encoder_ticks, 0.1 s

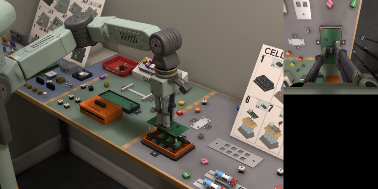R joints 16 101 82 95 78 97 -4, 447 -474 102, 0 0 -100, -94 33 0, 21. Torso joints 563. Base. Camera -648 -953 856, 78 40 -49, 43 -90 -5
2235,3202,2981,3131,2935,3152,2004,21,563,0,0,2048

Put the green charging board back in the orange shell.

2234,3196,2988,3135,2942,3145,2002,9,563,0,0,2048
